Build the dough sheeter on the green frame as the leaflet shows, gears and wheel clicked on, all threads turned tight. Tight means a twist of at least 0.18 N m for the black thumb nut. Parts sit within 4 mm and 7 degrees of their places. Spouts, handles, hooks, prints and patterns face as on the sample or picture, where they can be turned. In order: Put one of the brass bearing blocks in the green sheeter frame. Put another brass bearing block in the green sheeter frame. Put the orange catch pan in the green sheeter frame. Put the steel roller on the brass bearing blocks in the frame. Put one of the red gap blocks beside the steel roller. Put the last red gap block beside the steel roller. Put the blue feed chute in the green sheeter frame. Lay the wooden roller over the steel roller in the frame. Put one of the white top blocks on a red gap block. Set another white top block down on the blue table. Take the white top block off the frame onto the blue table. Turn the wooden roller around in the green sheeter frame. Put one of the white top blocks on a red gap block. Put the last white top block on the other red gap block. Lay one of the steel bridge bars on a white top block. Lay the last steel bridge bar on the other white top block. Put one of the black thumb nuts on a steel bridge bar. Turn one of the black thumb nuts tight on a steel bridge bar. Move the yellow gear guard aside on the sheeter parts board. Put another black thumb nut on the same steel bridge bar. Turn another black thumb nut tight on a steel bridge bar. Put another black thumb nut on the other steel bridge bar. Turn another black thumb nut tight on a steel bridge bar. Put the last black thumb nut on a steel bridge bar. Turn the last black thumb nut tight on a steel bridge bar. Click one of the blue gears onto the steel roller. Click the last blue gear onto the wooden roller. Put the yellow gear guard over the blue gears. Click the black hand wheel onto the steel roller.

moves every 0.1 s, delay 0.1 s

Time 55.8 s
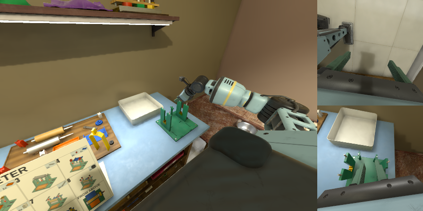C536 R530599406462577551556476579031e609562324 L437759180501600500417501444110e445629164

R476500488493490486540
R476502487492489487540
R477502487492489487540
R477502487492489488528
R477502487492489488500
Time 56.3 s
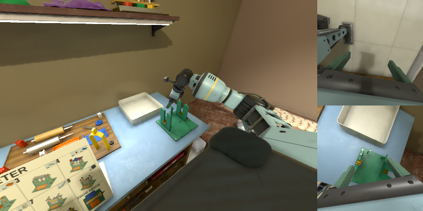C536 R518599398475591532532477592103e593566334 L437759180501600500417501444110e445629164

R477502487492488488500
R477502488492488489500
R477503488491489490500
R477505487490488490500
R479507488491488491500
